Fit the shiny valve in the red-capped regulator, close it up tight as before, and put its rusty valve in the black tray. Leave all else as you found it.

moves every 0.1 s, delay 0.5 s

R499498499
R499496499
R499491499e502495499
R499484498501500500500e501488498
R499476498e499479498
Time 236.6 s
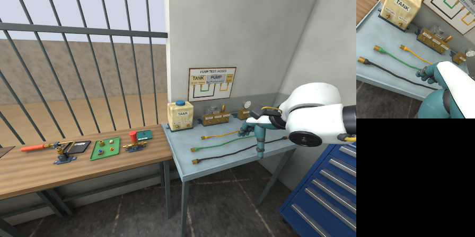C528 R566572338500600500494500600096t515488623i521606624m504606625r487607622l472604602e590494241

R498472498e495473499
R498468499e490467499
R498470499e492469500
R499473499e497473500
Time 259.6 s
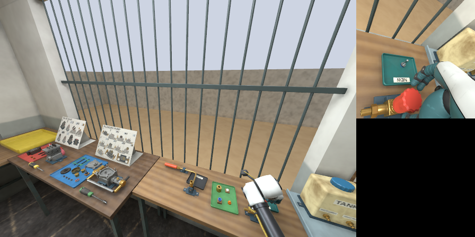C520 R608654356500600501589500546049t515515625i524579625m507579626r490540566l478539559e578632266

hold
hold
Rt500505500i500495500m500495500
hold
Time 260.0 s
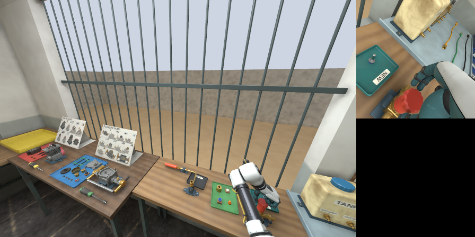C521 R608654356500600501598500478049t515515625i524579625m507579626r490540566l478539559e565627284

Rt500505500i500495500m500495500
Rt500505500i500495500m500495500
Rt500505500i500495500m500495500
Rt500500499i500495500m500499500
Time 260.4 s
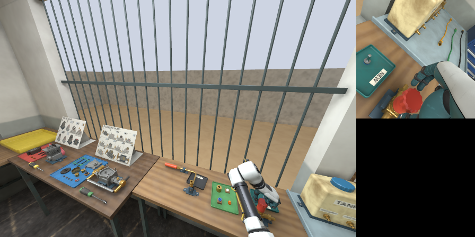C520 R608654356501600500597499475049t515515625i524579625m507578626r490540566l478539559e564625286

Rt500502499i499500500m500498499
Rt501512498i499496499m500494498r500500499l500500499
Rt501521496i499493498m499490497r500500497l501500497
Rt502526493i499489497m499489496
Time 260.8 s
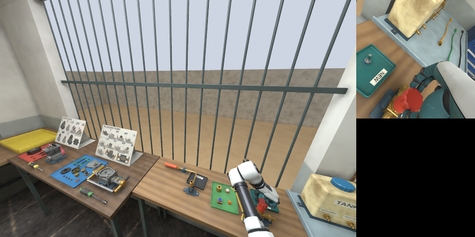C520 R608654356501600500597499475038t515520625i524572625m507573626r490540566l478539559e564625286

R499498499500495500500m499489496r500500497
R499497499500475500500m500488496r500500497l501500498
R500497498500454501500t502523494i499489498l501500498
R500497498500441500500r500500497l500500498
R500496498500438500500t501524494r500500497l500500498
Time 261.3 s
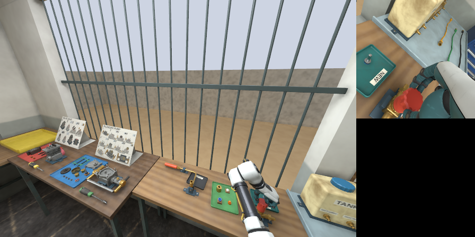C520 R608654356501600500597499475035t515521624i524571625m506571625r490540564l479539558e564625286

R500496499500437500500
R499496499500437500500t499524493r500501498l500501498
R499496499501438500500
R499495499501440501500
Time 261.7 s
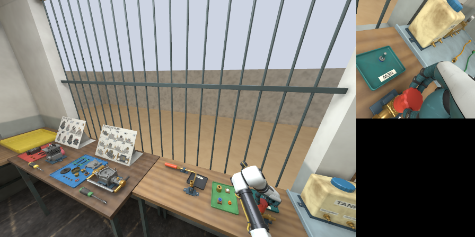C521 R608654356500600500599500514034t516522624i524571625m506571625r490540561l479539555e567629279

R499495499500444501500r499501499l500501499
R499495499500448501500
R499495499500452501500
R500495499500453501500r500501499l500501499
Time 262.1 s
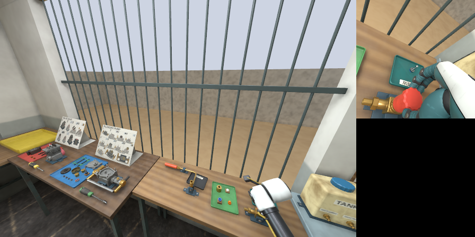C520 R608654356501600499557500582034t517522624i524571625m506571625r490540558l479540553e585630260

R500495499500454500500
R500495499500453500500
R500495499500451500500
R500495499499452500500
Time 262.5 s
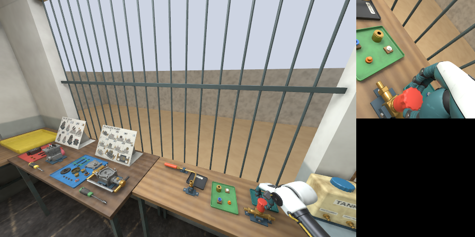C520 R607654356501600500487501599034t516522624i524571625m506571625r490541557l478541552e603616253

R500495499499455500500
R500495499499458500500
R500495499499462500500t499523494i498488497r500501500
R499495499499475500500
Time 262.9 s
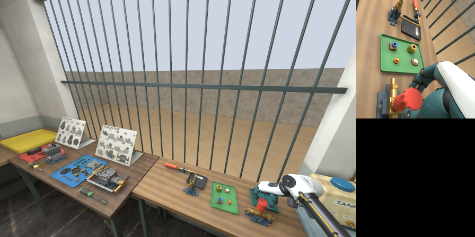C520 R607654356501600500432501573034t516522624i524571625m506571625r490542556l478542551e605611261

hold
hold
hold
R499496499500501499500t499517496i499491498m500490497
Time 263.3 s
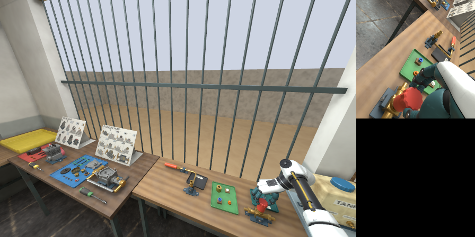C520 R608654356500600501403500523034t516522624i524571626m506571625r490542556l478542551e595607281

R499498499500503499500t500506499i500497499m500497499
R499498499500506499500t500499500i500501500m500501500
R499498499500511500500t500497500i500503500m500503500
R500498499500524500500t500495500i499505500m500505500
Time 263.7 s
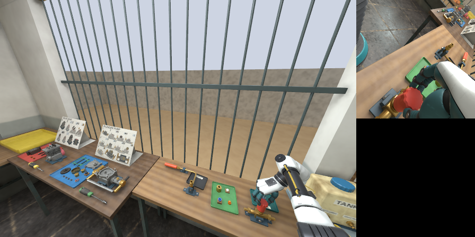C520 R608654356500600500400500508034t516522624i524571625m506572625r490543556l478542551e590602291

R500499498500536500500t500492500i499508500m500507500r500499502l500498504
R499498497500543500500t499495500m500505500r500498506l500499503
R498498497500547501500i500502500m500502500r500499504l501498506
R497498498501549501500r500499503l500500503
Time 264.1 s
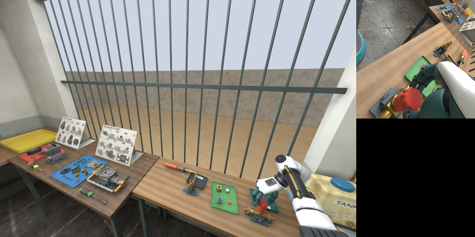C520 R608654356501600500401501512037t516521625i525573625m507573626r490543556l478542551e591603290

R498498499501549501500t500501500r500500502l500500503
R497498499501547501500i500499500l500500502
R498498500501547500500r500500502
R498499500501547500500r500500502
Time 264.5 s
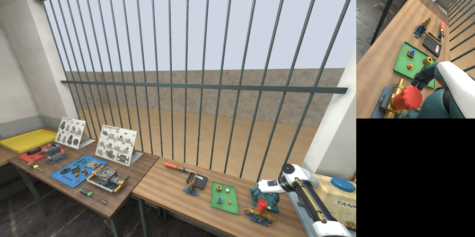C520 R608654356502600500417501555051t515514625i524580626m507580626r490541560l478541554e599610274

R498499500501548500500r500500502l501500501
R499499500500552500500r500500502
R499499500500557500500
R499499500500560500500r500499501l500499501
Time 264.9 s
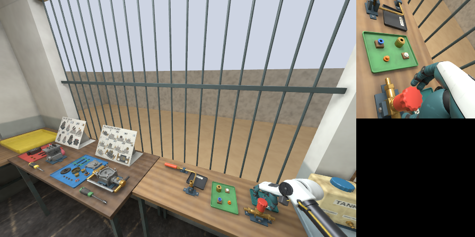C520 R608654356500600499466501594050t515515625i524579625m507579626r490541563l478540558e606612257

R499499500500562499500
R498499500499562499500
R498499500499561500500
R498499499499561500500
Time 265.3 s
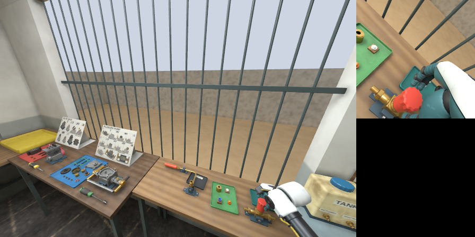C520 R608654356500600500531500595049t515515625i524579625m507579626r490541565l479540559e599621253

R498499499499561500500
R498499499498546500500
R498498499498523500500
hold
